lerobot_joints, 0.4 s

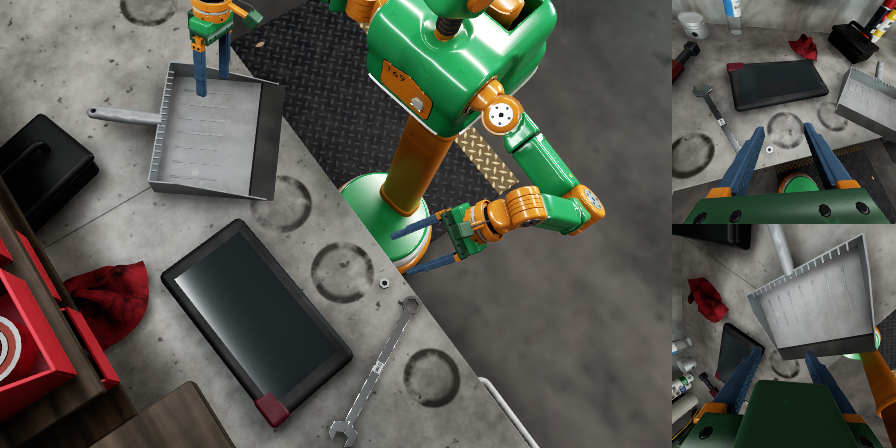R joints 98 60 -52 86 -86 111 -76, 407 -260 1225, 34 23 -91, -89 -23 -39, 64. L joints 56 81 -15 115 -76 83 22, 388 234 1225, 59 -40 -70, -32 -91 25, 57. Torso joints 900. Camera 722 304 2207, -27 -19 -94, -71 70 6
{"right_j1.pos": 97.8, "right_j2.pos": 59.7, "right_j3.pos": -51.7, "right_j4.pos": 86.4, "right_j5.pos": -85.7, "right_j6.pos": 110.7, "right_j7.pos": -76.2, "right_grip.pos": 80, "left_j1.pos": 55.5, "left_j2.pos": 81.2, "left_j3.pos": -15.0, "left_j4.pos": 115.0, "left_j5.pos": -76.3, "left_j6.pos": 83.4, "left_j7.pos": 21.7, "left_grip.pos": 71, "t1.pos": 900.0}

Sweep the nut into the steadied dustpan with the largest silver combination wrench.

{"right_j1.pos": 103.7, "right_j2.pos": 56.3, "right_j3.pos": -67.4, "right_j4.pos": 80.5, "right_j5.pos": -96.9, "right_j6.pos": 106.6, "right_j7.pos": -92.6, "right_grip.pos": 75, "left_j1.pos": 58.3, "left_j2.pos": 75.8, "left_j3.pos": -22.4, "left_j4.pos": 115.7, "left_j5.pos": -91.8, "left_j6.pos": 88.5, "left_j7.pos": 32.2, "left_grip.pos": 68, "t1.pos": 902.7}
